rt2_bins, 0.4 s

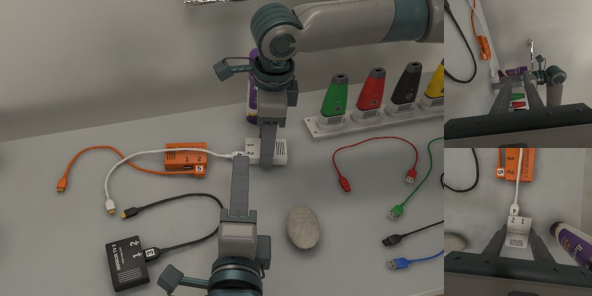R 676 -322 16, 0 0 -100, 47 -88 0, 54. L 647 -165 118, 46 -89 -1, 0 -1 100, 32. Camera 427 256 662, 36 -60 -72, -86 -52 0

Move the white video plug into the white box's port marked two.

0 128 128 128 128 128 128 167 129 128 128 128 128 128 190
